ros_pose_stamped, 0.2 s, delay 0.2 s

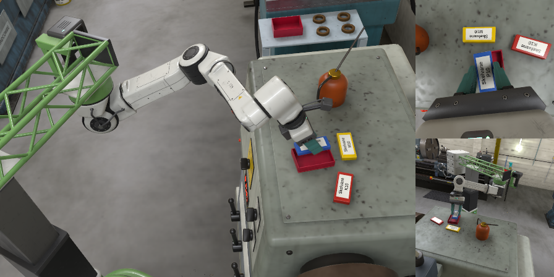R 429 -674 60, 29 -36 -88, -79 -62 -1, 39. Camera -293 -859 943, 53 39 -75, 48 -87 -11
pose: {position: {x: 0.4289, y: -0.6738, z: 0.0600}, orientation: {x: 0.872, y: -0.426, z: 0.218, w: 0.103}}
gripper: {position: 0.0393}

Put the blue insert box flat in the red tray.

pose: {position: {x: 0.4195, y: -0.6811, z: 0.0490}, orientation: {x: 0.869, y: -0.432, z: 0.217, w: 0.105}}
gripper: {position: 0.0348}
